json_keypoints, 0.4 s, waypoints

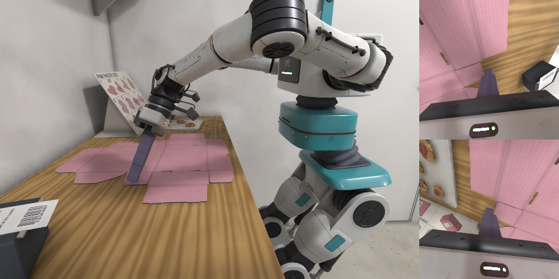R 606 -113 31, 38 -31 -87, -1 94 -34, 0. L 602 281 31, 37 32 -87, -1 94 34, 0. Base. Camera 422 812 290, -2 -95 -30, -100 2 -1
{"right": {"points": [560.8, -75.5, 135.5, 606.2, -122.5, 34.3, 606.0, -103.7, 27.5]}, "left": {"points": [558.1, 242.6, 136.0, 602.0, 290.6, 34.6, 602.2, 271.8, 27.8]}, "base": [0.0, 0.0, 0.000]}

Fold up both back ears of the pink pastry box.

{"right": {"points": [560.0, -75.3, 120.7, 605.5, -122.1, 19.6, 605.2, -103.1, 12.7]}, "left": {"points": [557.1, 241.6, 121.6, 601.1, 289.5, 20.2, 601.3, 270.3, 13.3]}}
